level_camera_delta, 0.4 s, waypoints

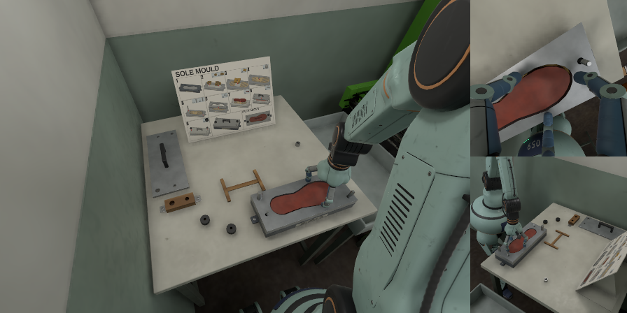R 297 603 370, 7 100 5, 75 -2 -67, 94, tips 0 -57 146, 47 25 147, -48 27 147. Base. Head -19 50. Camera 1526, 0 76 65, 100 0 0

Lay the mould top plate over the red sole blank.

R500463499500500500510t500496500i506505500m496503500 B500500500
